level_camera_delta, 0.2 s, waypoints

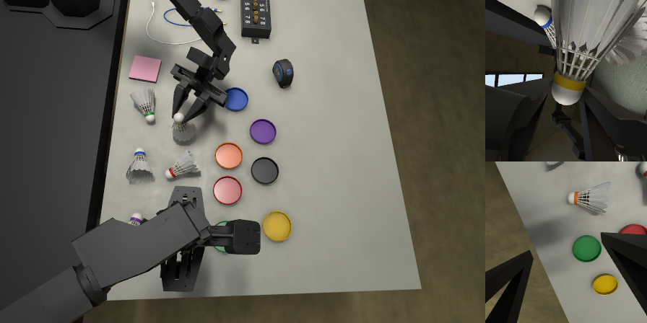R -39 545 32, -5 100 -2, 3 2 100, 66. L -71 637 327, -51 23 -83, 85 -4 -53, 25. Camera 737, 12 94 32, 99 -13 0

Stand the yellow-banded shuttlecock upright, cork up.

R500500500500500500500 L501504498498494509497
